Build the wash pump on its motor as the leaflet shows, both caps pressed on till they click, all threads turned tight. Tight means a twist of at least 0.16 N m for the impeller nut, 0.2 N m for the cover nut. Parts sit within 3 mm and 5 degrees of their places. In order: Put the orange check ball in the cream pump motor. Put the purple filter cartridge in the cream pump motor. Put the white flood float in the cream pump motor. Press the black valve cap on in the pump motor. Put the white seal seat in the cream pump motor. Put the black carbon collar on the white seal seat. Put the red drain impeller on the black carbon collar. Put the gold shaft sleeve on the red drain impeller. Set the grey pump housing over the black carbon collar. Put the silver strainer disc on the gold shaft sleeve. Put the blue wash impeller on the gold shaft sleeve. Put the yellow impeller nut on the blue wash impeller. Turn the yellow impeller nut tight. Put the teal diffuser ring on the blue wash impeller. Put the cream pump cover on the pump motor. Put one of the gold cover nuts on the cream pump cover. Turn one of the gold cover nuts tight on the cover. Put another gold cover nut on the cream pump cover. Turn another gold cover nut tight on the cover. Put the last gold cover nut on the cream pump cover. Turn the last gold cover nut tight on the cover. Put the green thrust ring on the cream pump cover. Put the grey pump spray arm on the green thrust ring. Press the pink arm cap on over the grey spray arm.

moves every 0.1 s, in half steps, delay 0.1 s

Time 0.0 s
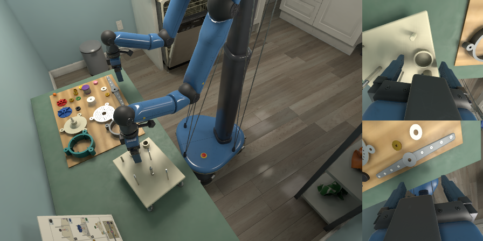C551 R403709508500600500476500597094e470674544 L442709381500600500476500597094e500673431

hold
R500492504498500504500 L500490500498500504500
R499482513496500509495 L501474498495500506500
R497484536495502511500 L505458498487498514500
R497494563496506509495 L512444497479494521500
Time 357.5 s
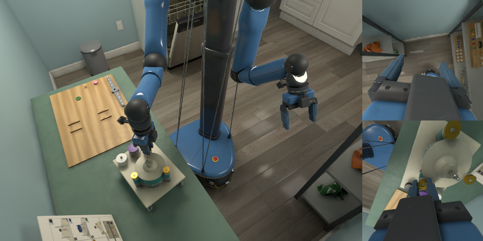C551 R458692371500600500454500411023e465648449 L604674386522588459403515479094e562674464

R498498499500610500500
R498498499500610500500
R498498499500612500500
R498498499500612500500
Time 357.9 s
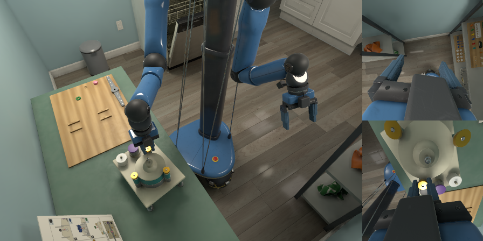C551 R458692371500600500403500476023e465648449 L604674386522588459403515479094e562674464

R498498499500610500500
R498498499500610500500
R496498498500610500500
R496498500500612500500
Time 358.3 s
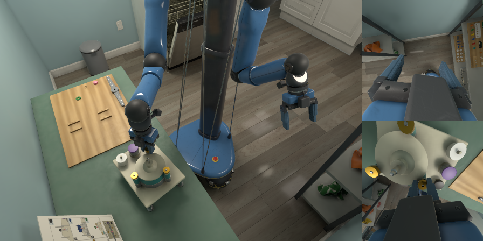C551 R458692371500600500424500565023e465648449 L604674386522588459403515479094e562674464

R497498501500612500500
R497498501500612500500
R497498501500610500500
R497498501500610500500
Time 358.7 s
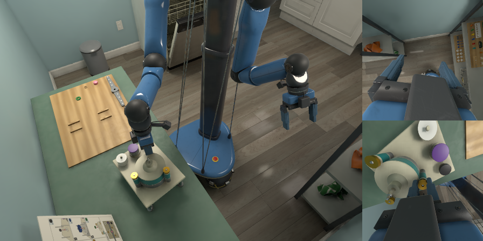C551 R458692371500600500499500600023e465648449 L604674386522588459403515479094e562674464

R497498501500612500500
R497498501500612500500
R497498501500610500510
R497498501500610500509
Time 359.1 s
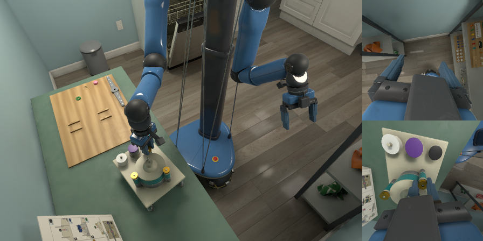C551 R458692371500600500567500575023e465648450 L604675386522588459403515479094e562674464

R497498501500604500500
R497498501500564500500
R499498502500522500500
hold
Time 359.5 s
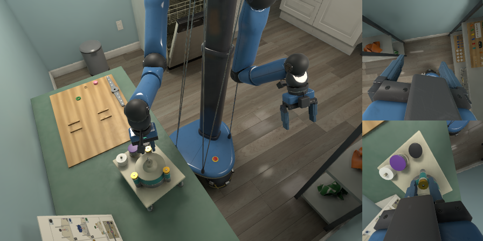C551 R458692371500600500597500524032e465648450 L604674386522588459403515479094e561674464

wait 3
R500500500
hold
hold
R500500500500452500500
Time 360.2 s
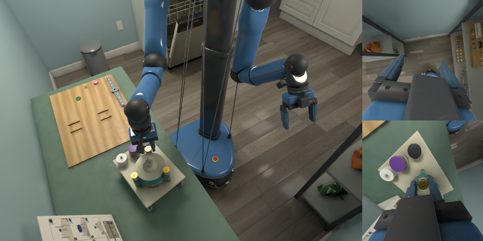C551 R458692371500600500597500524032e465648450 L604674386522588459403515479094e561674464

R500500500500404500500
R500498500500388500500
R500498500500388500500
R500500500500386500500
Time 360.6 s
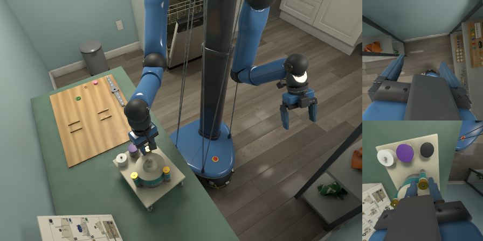C551 R458692371500600500552500586032e465648450 L604674386522588459403515479094e561674464

R500500500500386500500
R500500500500386500500
R500500500500386500500
R500500500500388500500
